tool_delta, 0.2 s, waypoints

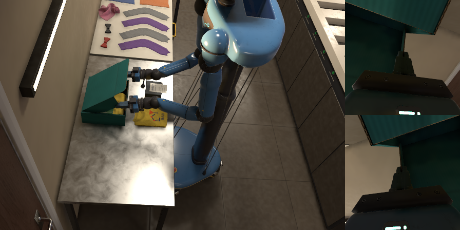R -131 1478 1441, -98 18 5, -7 -8 -99, 3. L -128 1482 1188, -98 17 -7, 9 10 -99, 2. Base. Camera 1653, 10 79 61, 99 -13 0

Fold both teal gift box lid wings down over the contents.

R500500500500500500540 L501500500500501500501 B500500500
